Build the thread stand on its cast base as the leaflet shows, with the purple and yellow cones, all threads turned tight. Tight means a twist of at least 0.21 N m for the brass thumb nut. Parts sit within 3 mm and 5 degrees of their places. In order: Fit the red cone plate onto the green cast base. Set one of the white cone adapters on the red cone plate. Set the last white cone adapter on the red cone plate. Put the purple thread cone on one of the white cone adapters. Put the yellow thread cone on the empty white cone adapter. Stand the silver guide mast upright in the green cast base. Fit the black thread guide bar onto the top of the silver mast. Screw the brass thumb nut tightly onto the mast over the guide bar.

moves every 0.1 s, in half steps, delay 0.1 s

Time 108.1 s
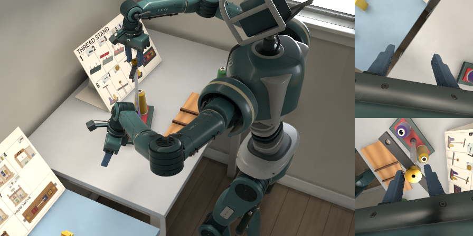C544 R465775603500600500411500546036e532732637 L443808519466594503508500600067e493734453

R500502498500388498500
R500502500500388498500
R500500500500388500500
R500498500498396500464
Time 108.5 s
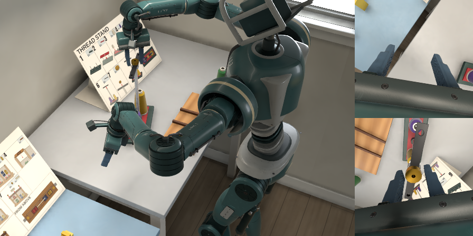C544 R465775603500600500406500465036e531734637 L443808519466594503508500600067e493734453

R500500500500436500500
R500500500500486500500
R500500500500544500500
R500500500500590500500
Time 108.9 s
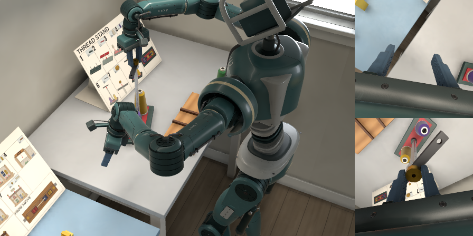C544 R465775603499600500423499436026e531734637 L443808519466594503508500600067e493734453

R500500500500610500500
R500500500500612500500
R500500500500612500500
R500500500500612500500
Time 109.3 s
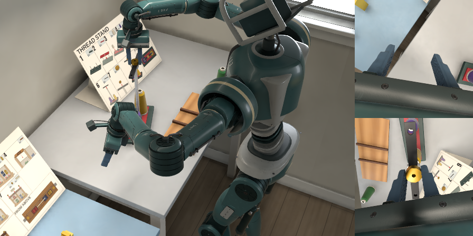C544 R465775603500600500401500511026e531733637 L443808519466594503508500600067e493734453

R500500500500612500500
R500500500500614502500
R500500500502614502500
R500500500500606500500
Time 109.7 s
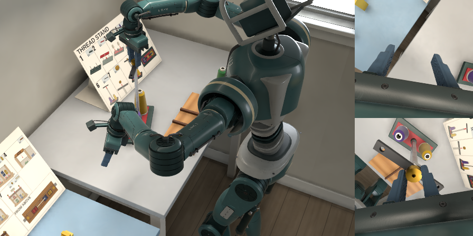C544 R465775603499600499442500581026e532732637 L443808519466594503508500600067e493734453

R498500500500580500500
R500500500500554500500
R500500500500540500500
R500500500500536500500
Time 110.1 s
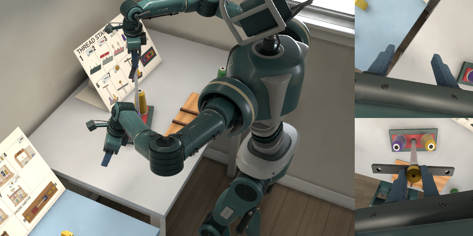C544 R465775603500600500492500600025e532731637 L443808519466594503508500600067e493734453

R500500500500536500500
R500500500500542500500
R500500500500568500500e502488498
R500500500500596500500
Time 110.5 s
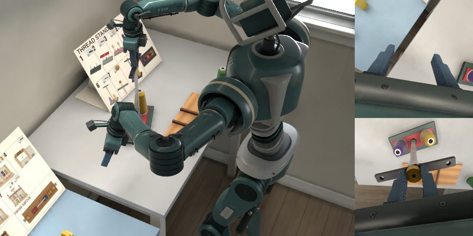C544 R465775603500600500524500597025e532731637 L443808519466594503508500600067e493734453

R500500500502610502500
R500500500502606502500
R498500502500580500500
R498500502500554500500
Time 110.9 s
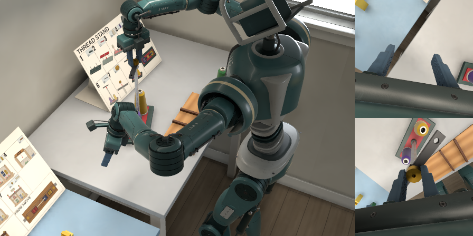C544 R465775603500600500584500554025e533728636 L443808519466594503508500600067e493734453

R500500500500540500500
R500500500500538502500
R500500500500538502500
R500500500500542500500
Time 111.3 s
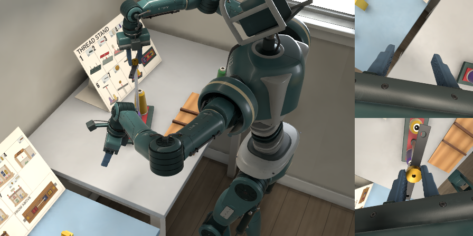C544 R465775603500600500597500525025e533728636 L443808519466594503508500600067e493734453

R498500500500568500500
R498500500500596502500
R500500500502608502500
R500500500502604502500
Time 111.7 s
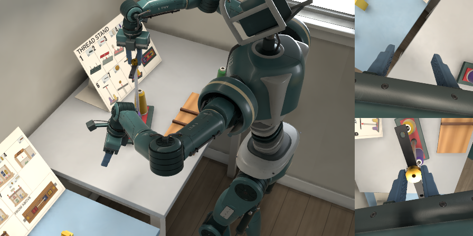C544 R465775603500600499595500469025e533726636 L443808519466594503508500600067e493734453

R498500500500566500500
R498500500500524500500
hold
hold
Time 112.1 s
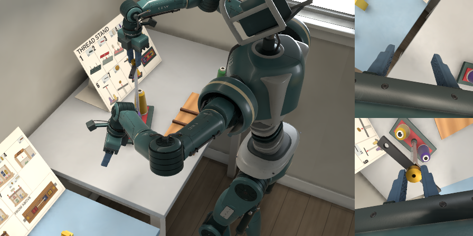C544 R465775603500600500576500435025e533725635 L443808519466594503508500600067e493734453

R500500502500498502511
R500500500500488502500
R500500500500450500500
R500500500500412498500
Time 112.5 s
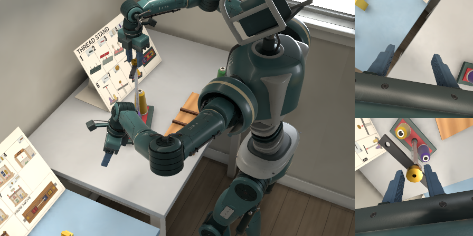C544 R465775603499600500581500442036e534725635 L443808519466594503508500600067e493734453

R500500500500392498500
R500500500500388500500
R500502500500388500500
R500500500500388500500
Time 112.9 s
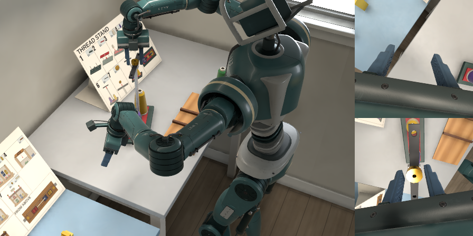C544 R465775603500600500599500516036e533727636 L443808519466594503508500600067e493734453

R500500498500388500500
R500500500500388500500
R500502500500388498500
R500500500500388500500
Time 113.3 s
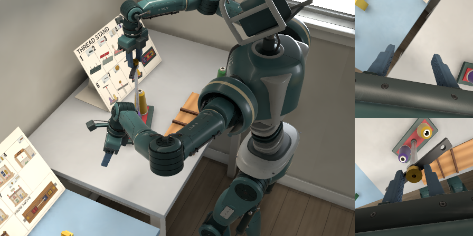C544 R465775603500600500554500584036e532729636 L443808519466594503508500600067e493734453

R500500500500388500500
R500500500500388500500
R500500500500388498500
R500500500500388498500
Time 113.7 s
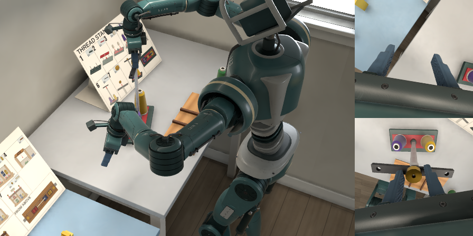C544 R465775603500600500474500597036e532731637 L443808519466594503508500600067e493734453

R500500500500388500500
R500500500500388500500
R500500500500388500500
R500500500498388498500
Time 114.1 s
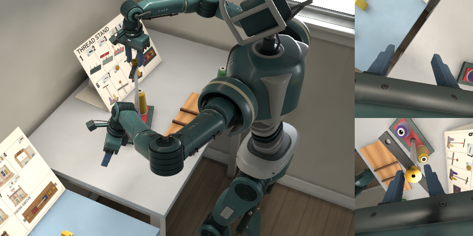C544 R465775603499600500411499546036e532732637 L443808519466594503508500600067e493734453

R500502500500388498500
R500502500500388500500
R500500500500388500500
R500498500500396500464
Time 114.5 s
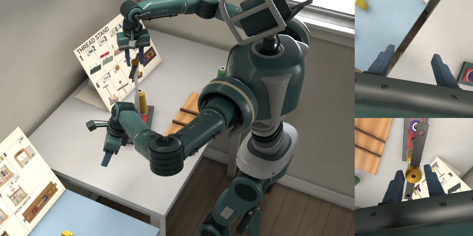C544 R465775603499600500406499465036e531734637 L443808519466594503508500600067e493734453

R500500500500436500500
R500500500500486498500
R500500500500544500500
R500500500500590500500
